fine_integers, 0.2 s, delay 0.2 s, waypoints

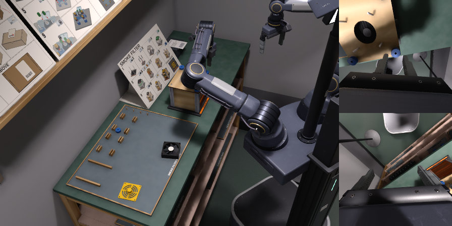R 362 -105 328, 0 0 -100, 0 100 0, 110. L 545 147 210, -1 0 -100, 32 -95 0, 36. Base. Camera -674 1019 1345, 64 -33 -70, -52 -85 -7
36179,-10543,32759,0,-31397,11,11000,54516,14695,20983,30969,5046,-108,3590,0,0,0

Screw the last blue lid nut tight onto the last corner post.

36175,-10567,32761,0,-31408,5,11000,54544,14734,22424,30988,5019,-131,3590,20,-40,13
